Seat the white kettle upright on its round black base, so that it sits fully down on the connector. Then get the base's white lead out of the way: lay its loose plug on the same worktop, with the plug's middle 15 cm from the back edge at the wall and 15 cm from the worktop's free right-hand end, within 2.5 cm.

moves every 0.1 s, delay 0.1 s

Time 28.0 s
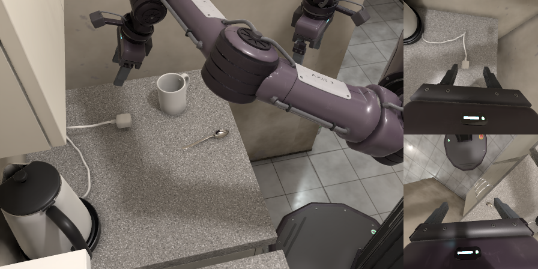C551 R559651427500600500447500415110e613565481 L449663430456590506485486598061e515597362

hold
L502500500
R502503500e499505500 L502503500e500506503
R502510500e499512500 L501510500e500512503
R501518500e499518500 L501517500e500519504
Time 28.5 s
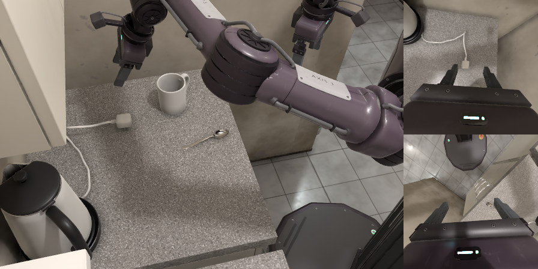C551 R559652427500600500447500415110e613566482 L449663431456590506485486598061e515597362

R501523501e498522500 L502522500e499523503
R502526501e497523501 L502525500e499524503
R502522500e498522501 L501522500e499523503
R502520500e499521500 L502520500e499522503
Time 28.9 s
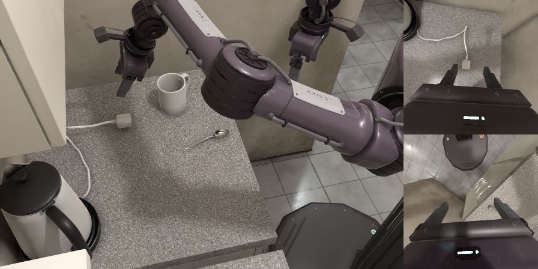C551 R559662427500600500447500415110e612575482 L449673431456590506485486598061e515606362

R502518500e499520500 L502518500e500521503
R502519500e499520500 L502518500e500521503
R501518500e499520500 L502518500e500521503
R501518501e499520500 L502518500e500521503
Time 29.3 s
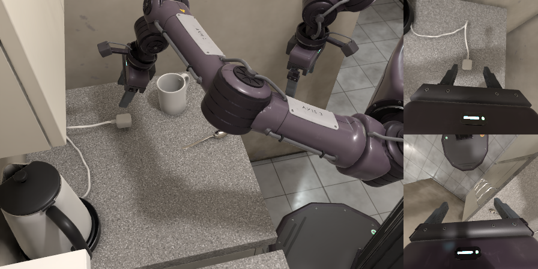C551 R559671427500600500447500415110e612584482 L449682431456590506485486598061e515615362

R501517500e500520500 L501516500e500520504
R502513500e502518499 L501512500e501518504
Re502510499 L502505500
hold
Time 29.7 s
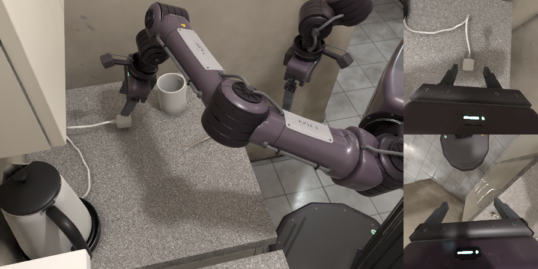C551 R559678427500600500447500415110e612593482 L449690430456590506485486598061e515624362

hold
hold
hold
L499507500
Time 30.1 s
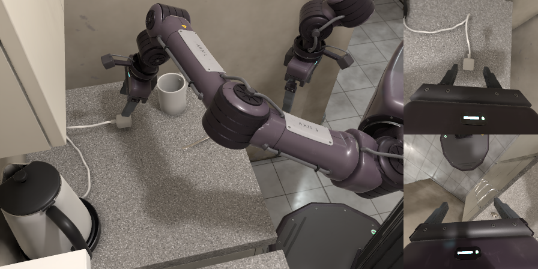C551 R559678427500600500447500415110e613593481 L449690430456590506485486598061e515624362

L498516500
L496526500
L494533500
L494532500
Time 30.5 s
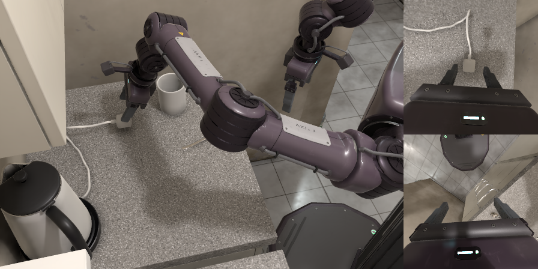C551 R559678427500600500447500415110e613593481 L448697431456590506485486598061e514627362

L496525500
L498516500
R502500500 L500509500
hold
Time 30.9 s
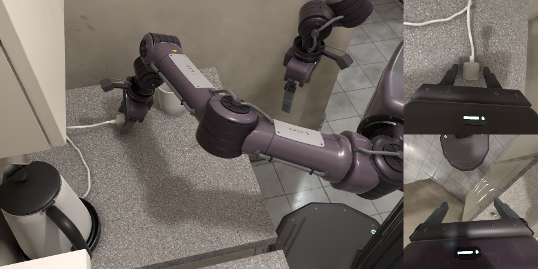C551 R559678427500600500447500415110e613593481 L445709431456590506484486598061e512633363

hold
L501499501500501500460
L501499501500501500460
L502499500500500500460
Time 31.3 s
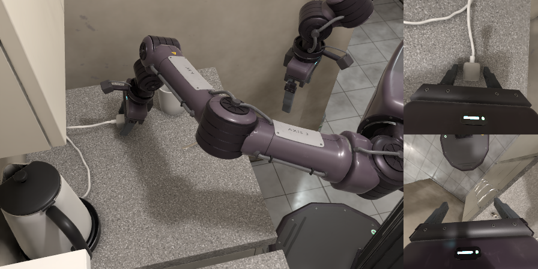C551 R559678427500600500447500415110e613593481 L445710431456590506485486598061e512634363

L502499500500500500460
L501499500500500500460
hold
L502499500
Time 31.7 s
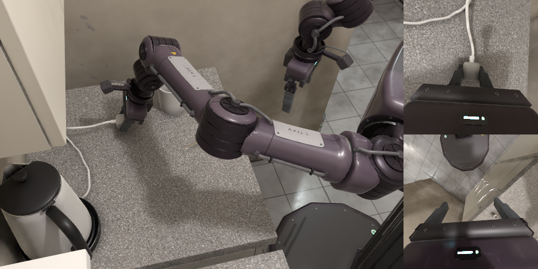C551 R559679427500600500447500415110e613593481 L445710431456590506485486598035e512634364

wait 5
L500495500
L499491500
L497486502
L495483502
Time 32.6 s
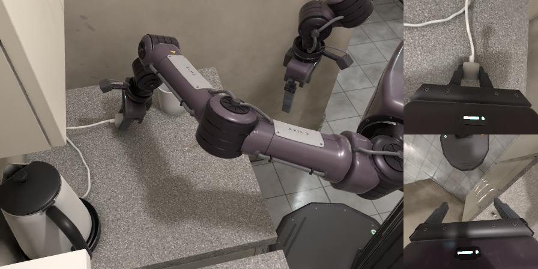C551 R559679427500600500447500415110e613593481 L444708431457590506485486598035e512633364

L496485501
L498489501
hold
L501497500
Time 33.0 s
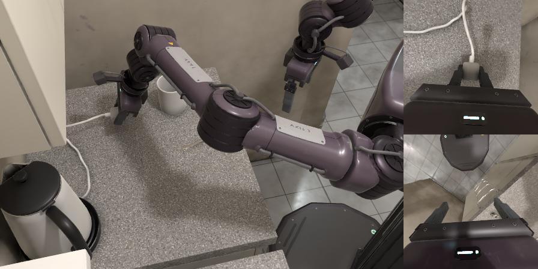C551 R559679427500600500447500415110e613593481 L442703431457590506485486598035e513631366

hold
hold
hold
Le497510502
Le495516502
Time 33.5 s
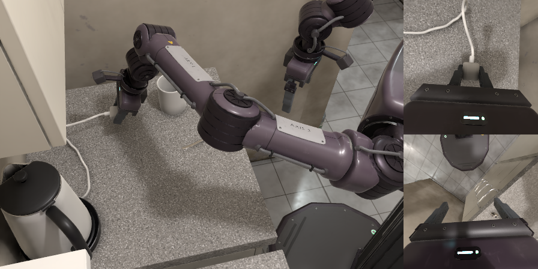C551 R559678427500600500447500415110e613593481 L442702431456590506485486598035e513631366

Le496516500
Le496517501
Le496517503
L502499500e497517503
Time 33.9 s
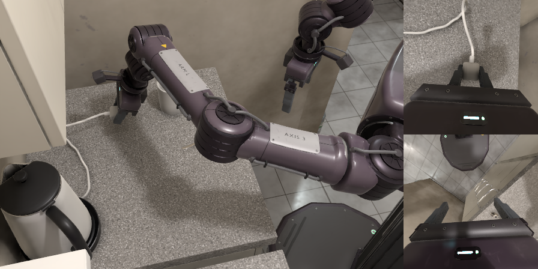C551 R559679427500600500447500415110e613593481 L442702431457590506485486598035e511638365

Le497517504
L499499500500498501500
L494499500501496502500
L487499502503492504500
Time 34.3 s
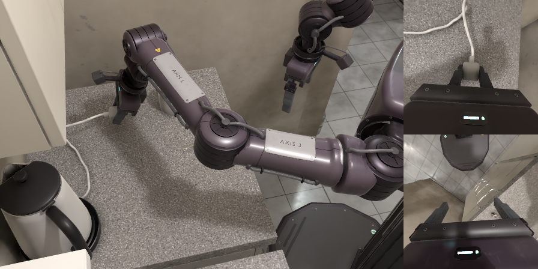C551 R559678427500600500447500415110e613593482 L441703431456590506483486597035e510644365

L479499501504487505500
L475500501504485506500
L474500501505484507500
L473499501505484508500
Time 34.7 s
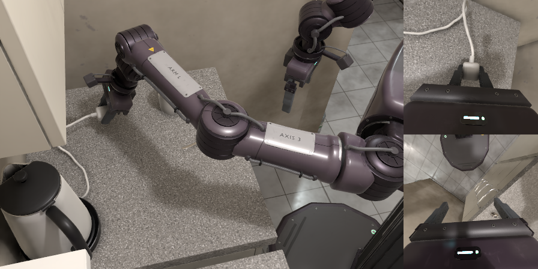C551 R559679427500600500447500415110e613593481 L431703432449586501466478591035e511645371

L472499501505484507500
L477499501504487506500
L486500501503491505500
L489498503503494505500e511509525
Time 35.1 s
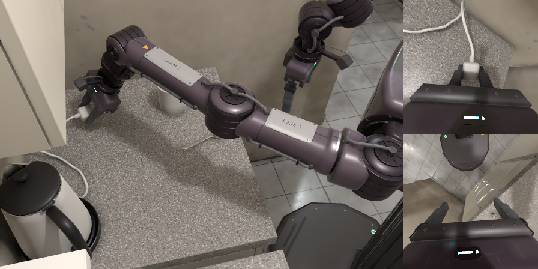C551 R559679427500600500447500415110e613593481 L419704432442581495449468580035e515647386

L491500501502494504500e507510515
L494509496501494501500e504509509
L494513496501496500500e502509505
L496511498e500509501
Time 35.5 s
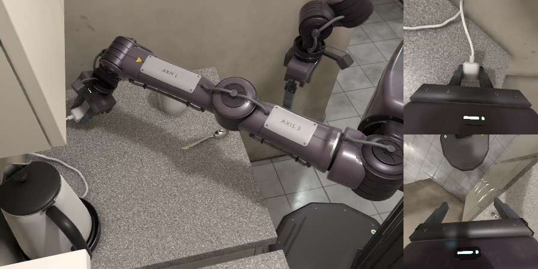C551 R559678427500600500447500415110e613593481 L414706432440580492443465574035e519650393

L499506500500500501500e498508498
L502501500
L503499499
hold
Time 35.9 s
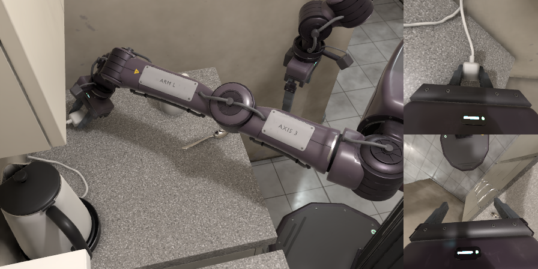C551 R559678427500600500447500415110e613593481 L412709433440579491443464574035e518653392

hold
hold
L504498499500500500531
hold
hold
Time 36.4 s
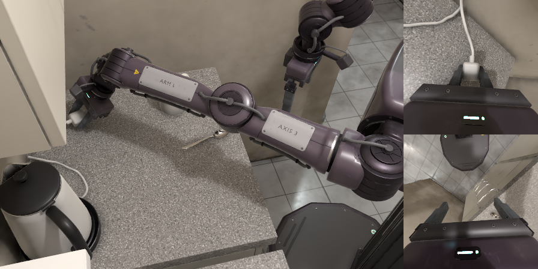C551 R559679427500600500447500415110e613593481 L412709433440579492443464574035e518653392

hold
hold
hold
hold
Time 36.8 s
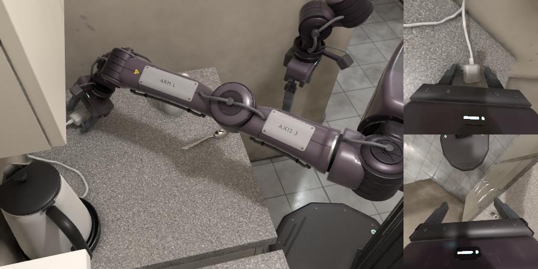C551 R559679427500600500447500415110e613593481 L412709433440579492443464574066e518653392

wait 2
L505495499e498502497
L507489499e496501493
L509482499e494500488
L513475499500500501504e493499484
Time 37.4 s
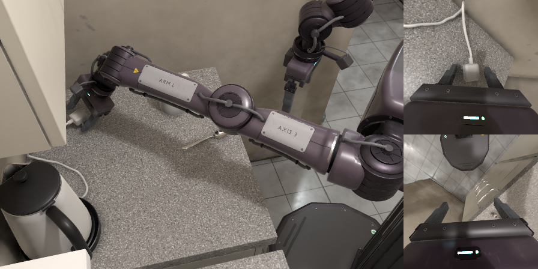C551 R559679427500600500447500415110e613593481 L413707433440579491443465574066e517653390

L518472496e492498481
L523472493500500500509
L527472490
L528475488500500499511
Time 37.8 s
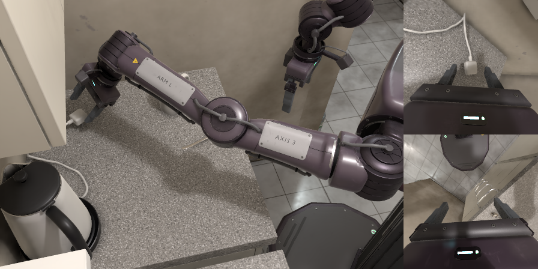C551 R559678427500600500447500415110e613593481 L420696431439579492443464574066e513652380

L521483491
L513491497e501504500
L509494501500500500500e501518505
L506496498e502523504
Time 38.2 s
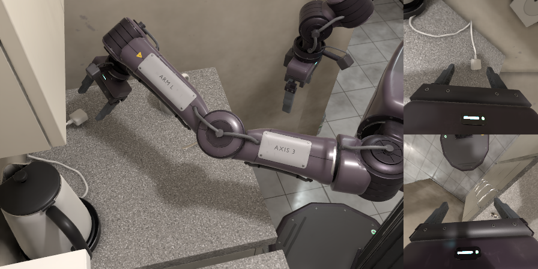C551 R559678427500600500447500415110e613593482 L428688428439579492443464574077e511653375

Le501511502
L503499498
hold
hold
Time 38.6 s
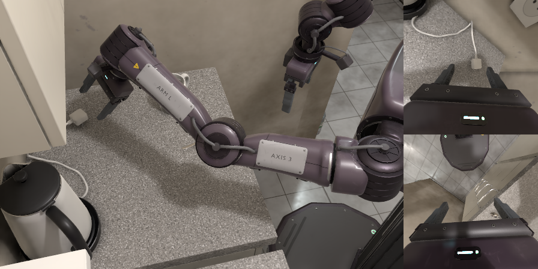C551 R559679427500600500447500415110e613593481 L429687427439579492443464574077e512659375

hold
hold
hold
hold
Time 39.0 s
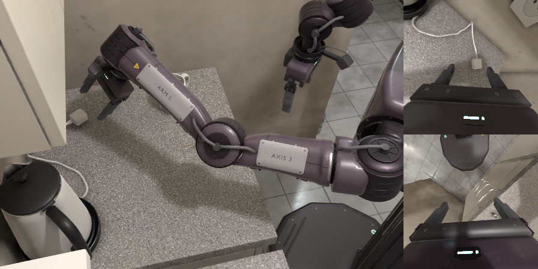C551 R559679427500600500447500415110e613593481 L429687427439579492443464574077e512659375

hold
hold
hold
hold
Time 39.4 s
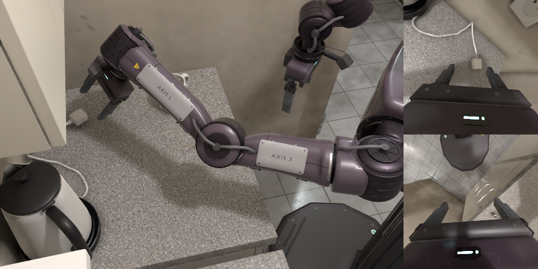C551 R559679427500600500447500415110e613593481 L429687427439579492443464574077e512659375

done
